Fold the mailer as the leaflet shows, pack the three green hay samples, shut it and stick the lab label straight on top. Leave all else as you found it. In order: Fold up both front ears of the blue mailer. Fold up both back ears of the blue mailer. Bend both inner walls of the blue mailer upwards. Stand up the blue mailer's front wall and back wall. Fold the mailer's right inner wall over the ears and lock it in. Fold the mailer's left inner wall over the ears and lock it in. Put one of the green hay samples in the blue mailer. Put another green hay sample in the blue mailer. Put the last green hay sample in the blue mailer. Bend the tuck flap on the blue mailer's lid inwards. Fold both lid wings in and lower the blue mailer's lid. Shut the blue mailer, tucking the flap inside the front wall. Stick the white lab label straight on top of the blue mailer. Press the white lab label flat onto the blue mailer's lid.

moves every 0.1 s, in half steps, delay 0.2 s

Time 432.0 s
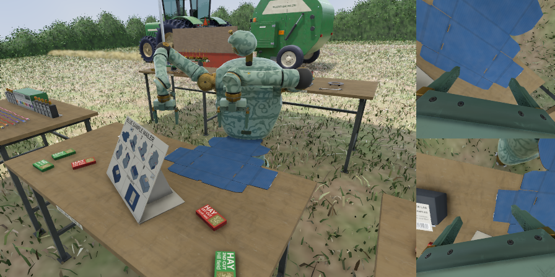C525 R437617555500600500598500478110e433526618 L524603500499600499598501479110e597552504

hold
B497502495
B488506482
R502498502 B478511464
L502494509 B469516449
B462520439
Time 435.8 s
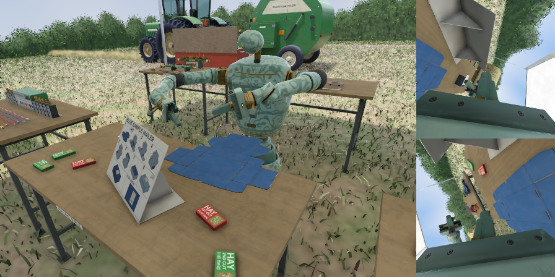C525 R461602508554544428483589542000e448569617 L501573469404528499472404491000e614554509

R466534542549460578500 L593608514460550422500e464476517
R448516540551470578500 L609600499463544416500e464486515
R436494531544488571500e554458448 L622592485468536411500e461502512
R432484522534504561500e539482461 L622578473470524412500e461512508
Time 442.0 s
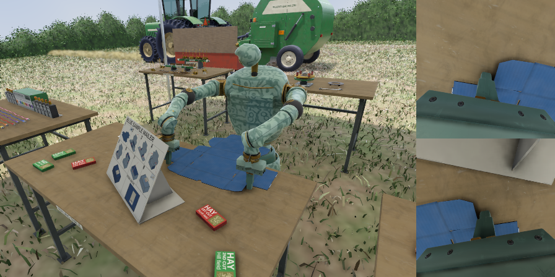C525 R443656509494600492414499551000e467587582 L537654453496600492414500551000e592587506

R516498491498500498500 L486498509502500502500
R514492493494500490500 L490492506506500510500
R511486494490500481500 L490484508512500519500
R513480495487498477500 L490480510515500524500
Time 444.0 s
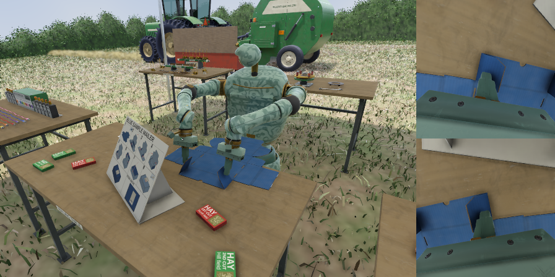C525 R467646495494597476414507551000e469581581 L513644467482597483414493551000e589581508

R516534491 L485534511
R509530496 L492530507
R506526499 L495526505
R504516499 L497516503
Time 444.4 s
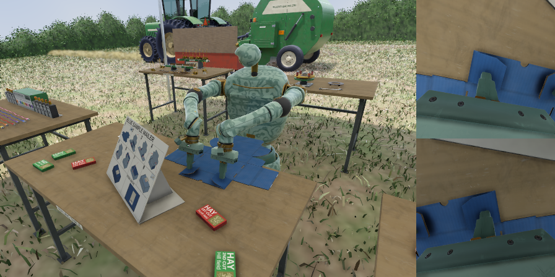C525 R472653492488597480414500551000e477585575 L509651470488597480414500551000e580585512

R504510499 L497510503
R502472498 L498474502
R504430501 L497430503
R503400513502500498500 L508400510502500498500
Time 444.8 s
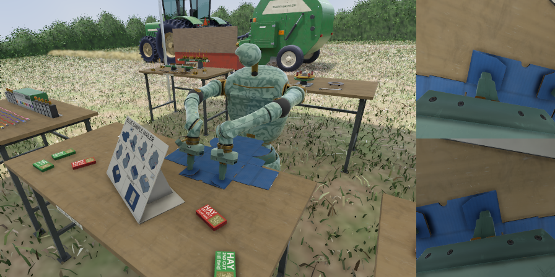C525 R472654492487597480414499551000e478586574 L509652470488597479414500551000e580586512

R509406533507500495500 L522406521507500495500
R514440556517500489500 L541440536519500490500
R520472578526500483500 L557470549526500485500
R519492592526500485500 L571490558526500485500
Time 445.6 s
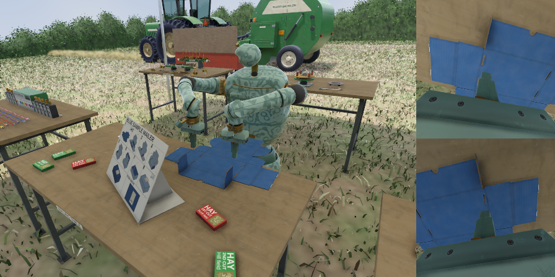C525 R476634515499600499414500551000e467569585 L527633484500600499414500551000e593569508

R494534603 L594532541e591498487
R494534603 L594532539
R492534603e459502577 L594534539
R493536601 L594534541
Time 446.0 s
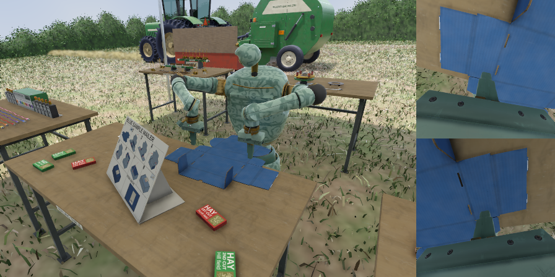C525 R474642537500600500414500551000e453569601 L546639493500600500414500552000e614569504

R494540593 L588536539
R498546559 L560542527
R501548525 L528546512
R501542504500500498500 L508542502
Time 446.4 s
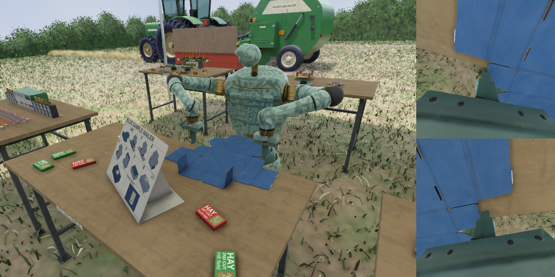C525 R473650557500600500414500551000e444571618 L565647501500600500414500551000e633571504

R500530500 L502530500
R500514502 L500514502
hold
R500514502
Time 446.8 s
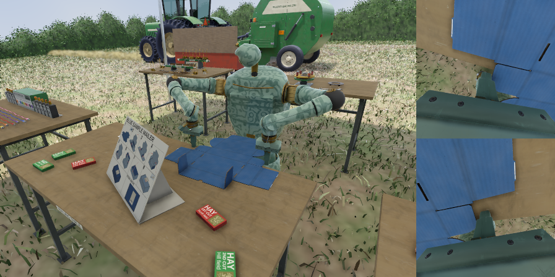C525 R473656558500600500414500551000e443575619 L567655502500600500414500552000e635576504

hold
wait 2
L500500498
L498500498
L498500498
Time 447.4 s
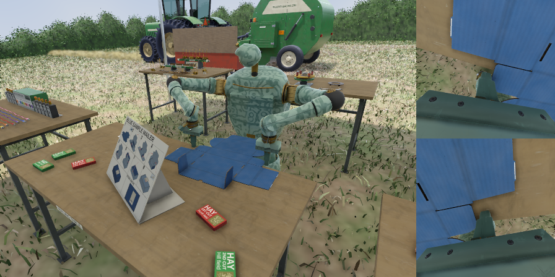C525 R473656558500600500414500551000e443575619 L567655502500600500414500551000e634576503

hold
hold
R510510500502500500500 L497500503
R519508498502502502500 L492500507500500498500
R529506496 L492500509498502498500
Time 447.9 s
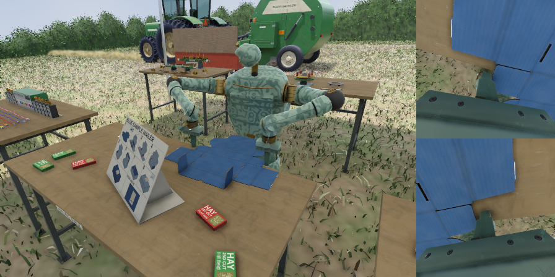C525 R473656558500600500414500551000e443575619 L566655501500600500414500551000e634576503

R532502495 L494500509
R524502495500500500500
R513502497500500500500 L497498503500500500500
R511494496500500500500 L495490503498500498500
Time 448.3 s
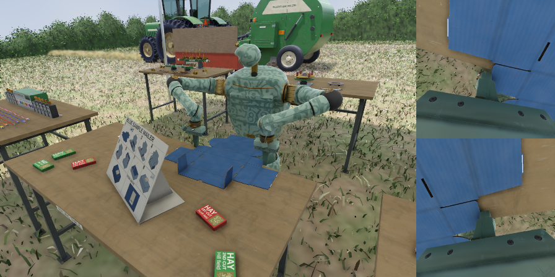C525 R476656557498600501415498552000e444574616 L565655503502600499415502552000e632576503

R511486496502500502500 L495482503497500495500
R511476494503498505500 L493474505497502495500
R512470492505498507500 L488468508497502495500
R514466491505500507500 L486464509495500493500
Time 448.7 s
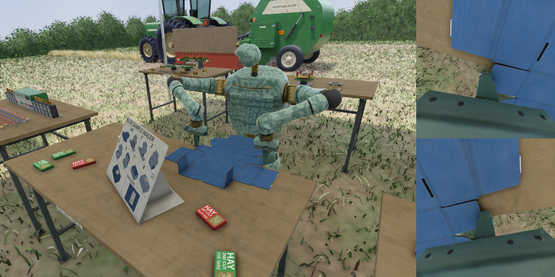C525 R477654557495600504415494552000e445573614 L566653503506600497414506551000e631574503

R514468493503500507500 L488468508495500493500
R495488503497500495500 L505490495501500504500
R478512516491500484500 L524514485509500516500
R478534516490500481500 L523536487511500517500
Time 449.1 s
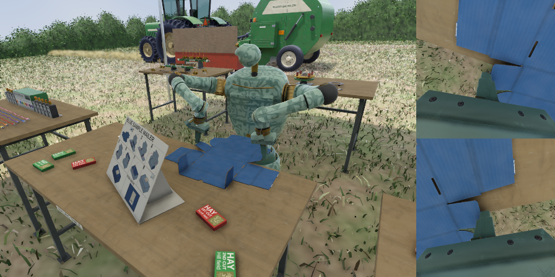C525 R478648556489599507415487552000e448568610 L564646504511599494415513551000e626569504

R492542507490498488500 L511544496507500514500e527530500
R505530497495500493500 L497532503
R512510492 L490510508502500502500
R514500493498500500500 L486498509
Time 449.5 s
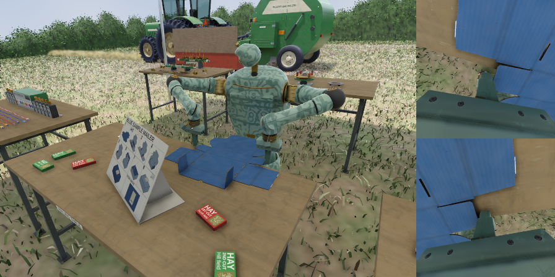C525 R475655559500600501415499552000e443574618 L568654501501600500414501552000e635574504

R514498493498500498500 L486496509502500502500
R511492494494500490500 L488490508506500511500
R514484493488498481500 L490484508512500521500
R513482495485498476500 L490482508513500523500
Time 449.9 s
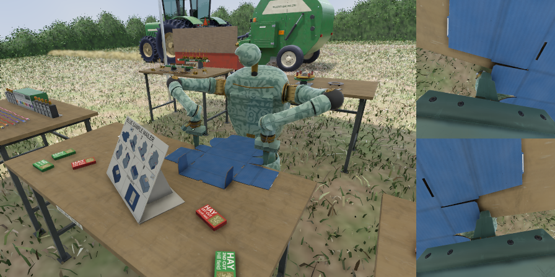C525 R477656557502600500415501553000e444575617 L565654503499600501414499552000e633575503

R514482493485500476500 L488482508515500524500
R516482493485500476500 L486484509515500524500
R518482492485500476500 L484484509513500523500
R521480486488498481500 L479480512512500521500
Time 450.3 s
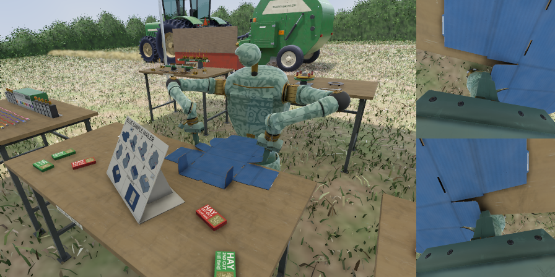C525 R478652556517598490417520552000e441578625 L564650504483598511416480550000e642578505

R527474479491498486500 L470474514509500516500
R541472464496500491500 L453472520
R546470459e513480450 L442470522
R545478463503500507500 L446480523495500493500
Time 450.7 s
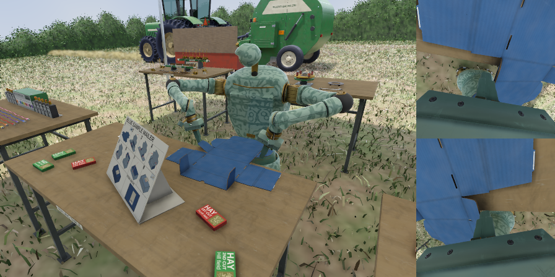C525 R483647553529594483419533549000e440580629 L559645506471594518420466549000e646580506

R537494469509500516500 L455494519491500484500
R530504474512500521500 L462502516488500481500e422468493
R525508479514500521500 L468506514486500479500
R525510481513500523500 L474508515484500478500
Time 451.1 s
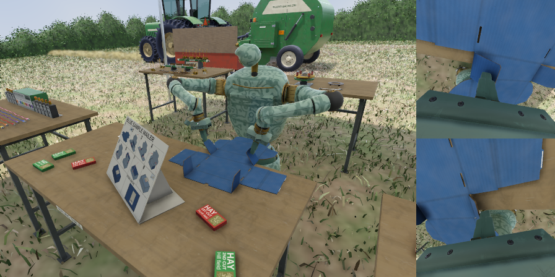C525 R491644545522597487418525551000e444575616 L548642510479597514417475550000e633576503

R526512483513500523500 L474512515486500479500
R526520483510500519500 L474520517488500481500
R526526483509500514500 L473528519489500485500
R521532488504500509500 L480532516
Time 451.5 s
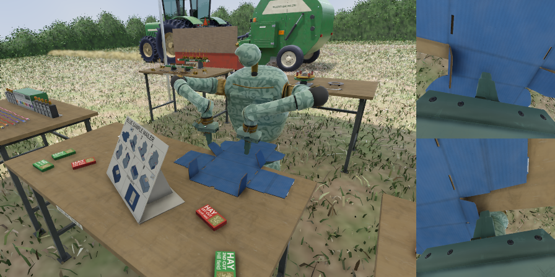C525 R497646541506600497415506552000e453570601 L542645513495600504415494552000e616571503

R516532493 L488532510498500498500
R511530496500500500500 L492530507
R504524499 L495526505
R502514500
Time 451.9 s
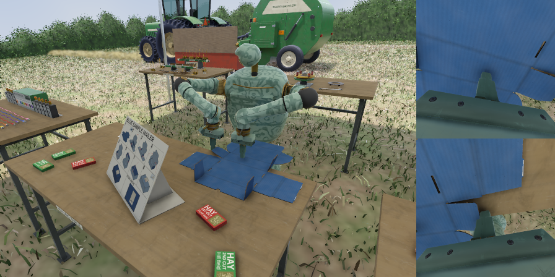C525 R501653539500600500415500552000e459572592 L538652516500600500414500552000e606572504

R502498500 L502496500
R500456500 L500458500
R498416500 L498418498
R491400492 L497400487
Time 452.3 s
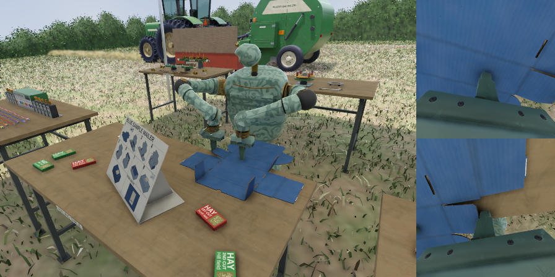C525 R502655539500600501415500552000e459574591 L538653516500600501414500552000e604574504

R478410481 L492410470
R454440459 L482438439
R432470446 L481470416
R414496461 L503498409
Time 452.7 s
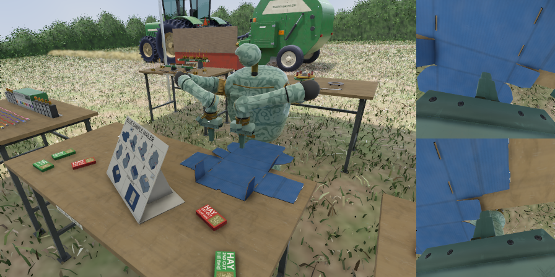C525 R498635535501600500415501552000e459564594 L536634511500600500414500552000e607565506

R406512488 L534512411
R406522517500500502500 L558522422
R409528534 L568528431
R410530538 L574532434
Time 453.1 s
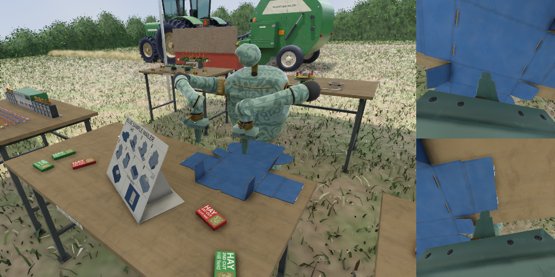C525 R479635529501600501415501552000e458565596 L539634492500600501414500552000e608565506

R408532537 L576532434
R410530538 L575530436
R410532540 L575532436
R412532536 L573534438
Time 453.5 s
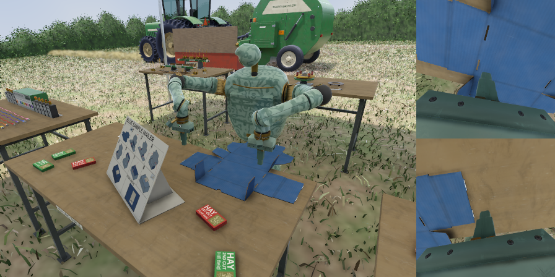C525 R460642537501600501414500552000e450569605 L555641478500600501414500552000e619570503

R419536534 L568538443
R450542522 L541542464
R482546508 L517546487e499520496
R498540502e500516492 L502538498e492510498
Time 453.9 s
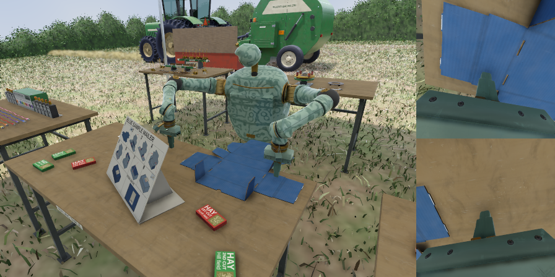C525 R441650544501600500415500552000e445574613 L570648465500600501414499551000e628575503

R500528500e502508492 L500528502e494510499
R502512500 L499518504e498508500
Le498510498
hold
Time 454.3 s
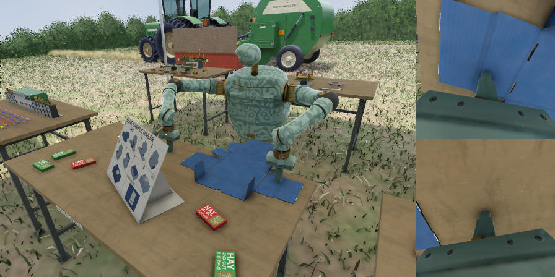C525 R441656544500600500415500552000e445577612 L571654464499600500414500552000e628577502

hold
R502492500 L499514504
R502470500 L497510505
R500450498 L486510517
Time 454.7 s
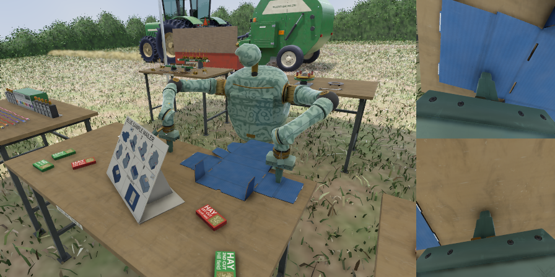C525 R441656544500600500415500552000e445578612 L571654464500600500414500552000e628578502

R504446501 L472510533502498500500
R511452504 L464510541
R521458509500500498500 L464510543502498500500
R532470513499500496500 L464510541502498500500
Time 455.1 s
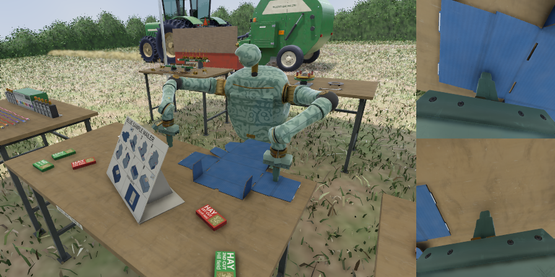C525 R441648544500600500415500552000e445573614 L568654467500600500414500551000e627577502

R543484518497500495500 L464510541502498498500
R547494518497500493500 L464510543502498498500
R547498518497500493500 L464510543502498500500
R547498520497500495500 L464510541502498500500
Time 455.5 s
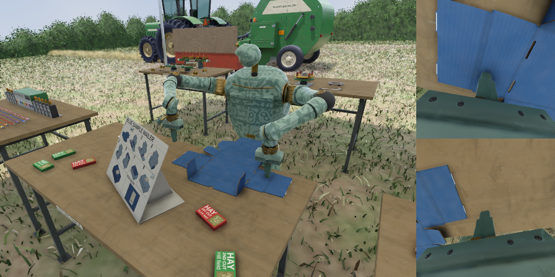C525 R449641548503600499415503552000e444570618 L560654475501600499413501549000e624577502

R549498521497500495500 L466508542
R547498520497498493500 L464508543504498501500
R547500520497498493500 L467508540502496500500
R547498520497500495500e496498518 L478508526
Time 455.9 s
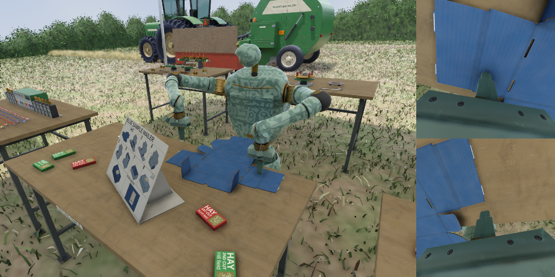C525 R459641552506600496415507552000e443570623 L553654483500600499412500548000e619576502

R545498518497500495500e500494510
R528498510e498500508 L499508506
R509500504e500500502
hold
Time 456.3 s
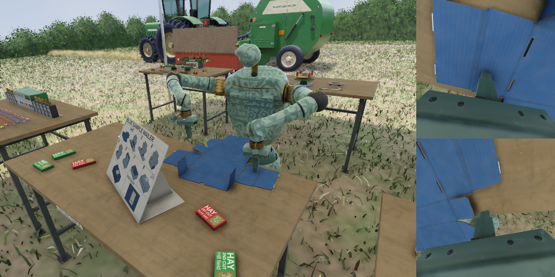C525 R469640556510599494415511551000e442570626 L549654486500600499411500546000e616576502

hold
hold
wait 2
R498500498
hold
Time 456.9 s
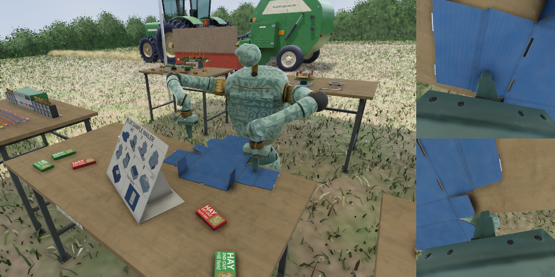C525 R469641556510599494415512551000e442569627 L549654486500600499411500546000e616576502

hold
hold
R501520478498496498500 L499512506
R503540460498492498500 L499514506
R506546464498494498500 L499514504
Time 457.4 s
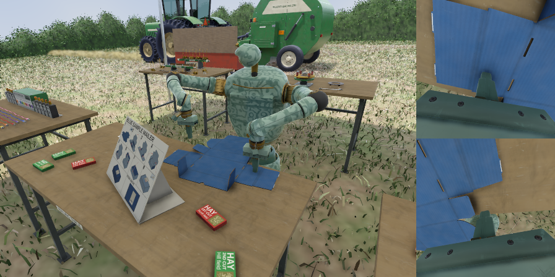C525 R469641556510599494415512551000e442570626 L549654486500600499411500546000e616576502

R506538481
R506536491
R508534493
R510522494
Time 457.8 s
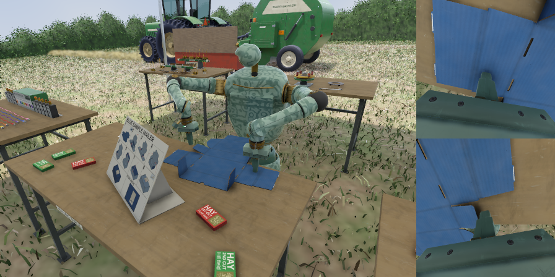C525 R470649550512599494413513548000e443574619 L549654486500600499411500546000e616576502

R512508492
R514500491
R514498493500500498500
R511492494496500491500
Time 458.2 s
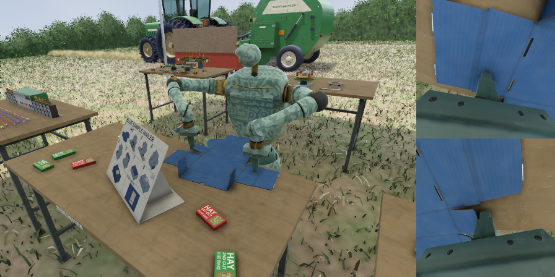C525 R472654548512599494413513548000e443576617 L549654486500600499411500546000e616576502

R514488493490500481500
R514486491487500477500
R516484491488498479500
R523476489491498484500
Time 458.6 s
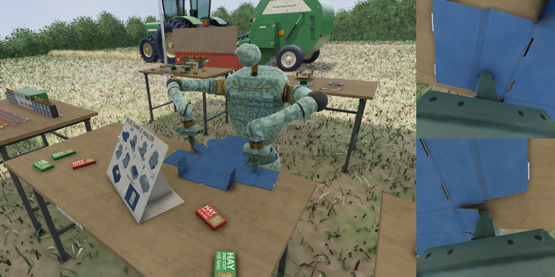C525 R474652547518598490414520547000e443578618 L549654486500600499411501546000e616576502

R532470482494500489500
R544468475
R554470469500500502500
R549484472506500510500
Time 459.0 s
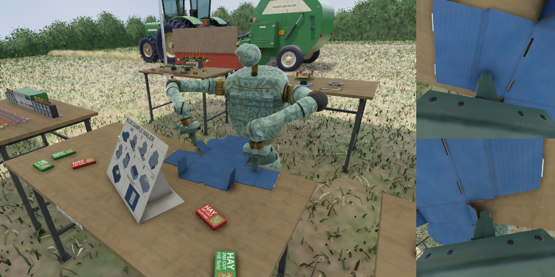C525 R477648545529594485417533545000e442579621 L549654486500600499411500546000e616576502

R538498477511500517500e529468441
R529506482512500521500
R526510485511500523500
R524512485511500523500
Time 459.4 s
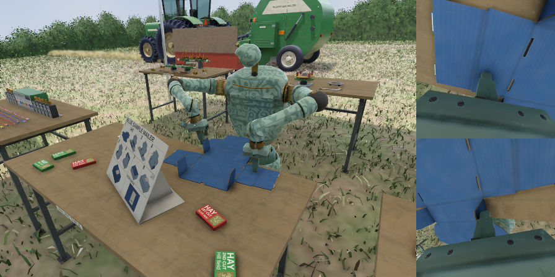C525 R488643539524596488415527546000e446574611 L549654486500600499411500546000e616576502

R524514485511500523500
R526522483510500519500
R526530483507500514500
R521534488505500507500
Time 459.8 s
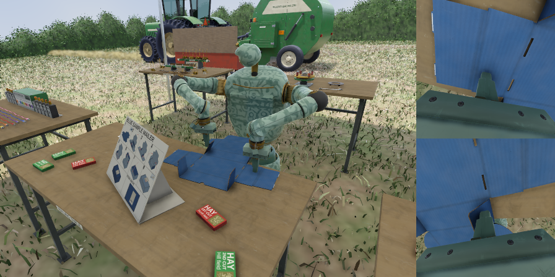C525 R494646536507600496412508548000e455569598 L549654486500600499411500546000e616576502

R512532492502500502500
R507530495
R505526497
R502516498
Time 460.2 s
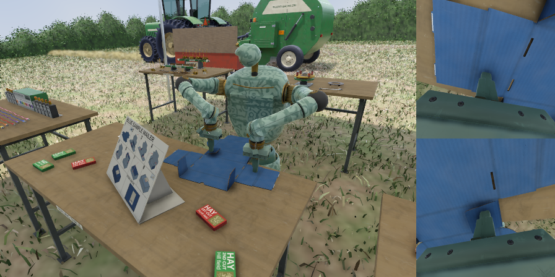C525 R498652534500600500412500548000e461572590 L549654486500600499411500546000e616576502

hold
hold
L503474503504502501500
L511438506505502503500
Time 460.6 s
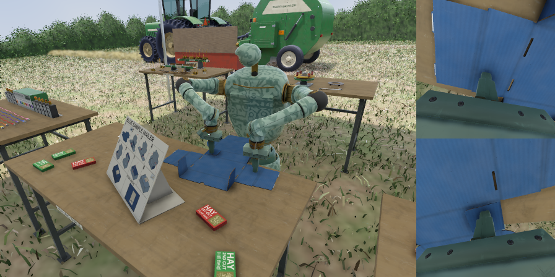C525 R499654534500600500412500548000e461573589 L549654486500600499411500546000e616576502

L522426521510500519500
L532444542516500530500
L526472551518500530500
L511490555517500526500
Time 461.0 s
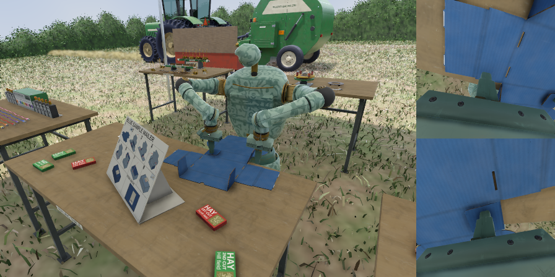C525 R499654534500600500412500548000e461573589 L553643490491600504412490547000e623572503

L500502555514500521500
L496508548510500519500
L489508532508500512500
L486504515
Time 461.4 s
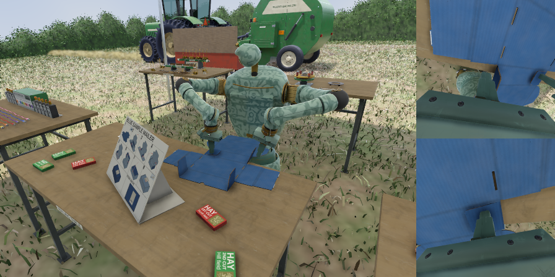C525 R499654534500600500412500548000e461573589 L555641501473595514416470545000e639576504

L484500509
L484500507500500498500e482492496
L477502511496500491500e460482494
L468504516491500484500e436474492
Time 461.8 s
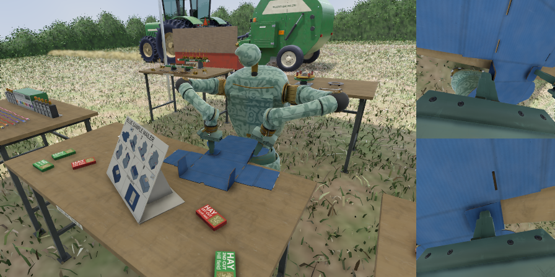C525 R499654534500600500412500548000e461573589 L552641505470594516417466544000e640578504

L468508518488500479500
L470510514487500477500
L473512513487500477500
L473512513489500477500
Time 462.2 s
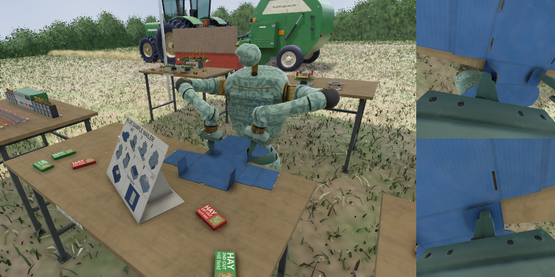C525 R499654534500600500412500548000e461573589 L546643509482598510414479546000e628574503

L472520514490500479500
L472528514491500484500
L479534512
L486536507498500498500
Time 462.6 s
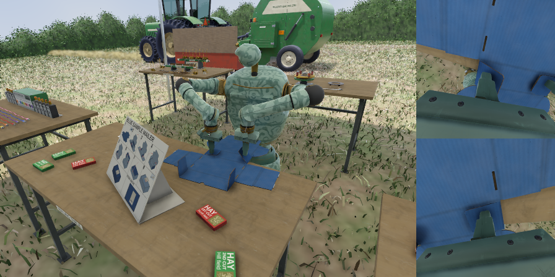C525 R499654534500600500412500548000e461573589 L540646512498600502412497547000e612570504

L493534505
L495528503
L498516502
R502506500 L498506500
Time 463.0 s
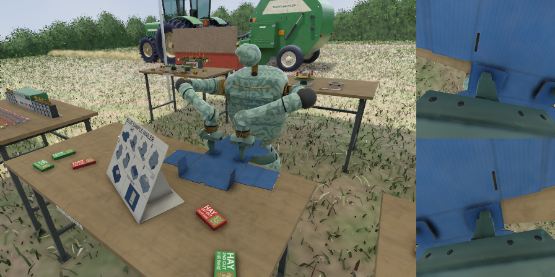C525 R499654534500600500412500548000e461573589 L537653513500600500411500547000e604573504

R502472500 L498470500
R502428502 L497426497
R493400496 L497400487
R481406486 L496406472
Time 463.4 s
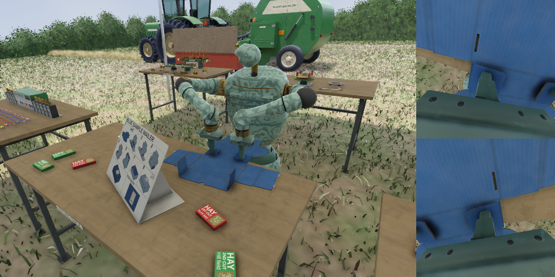C525 R499650533500600500412500548000e461572590 L537649513500600501412500547000e604572504

R458440458 L488440440
R437472441 L486472413
R419496456 L508498408
R410512483 L535512413
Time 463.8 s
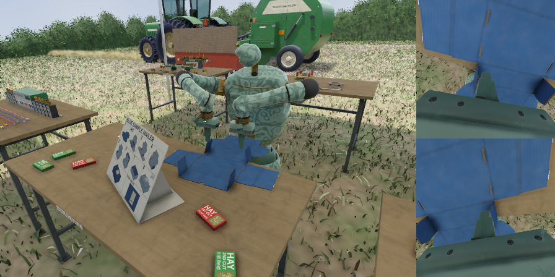C525 R493633527501600500412501548000e462563592 L535632504500600501412500547000e606563506

R406522510500500502500 L559522425
R406530527 L574530434
R407532531 L579532439
R407532533 L578532441
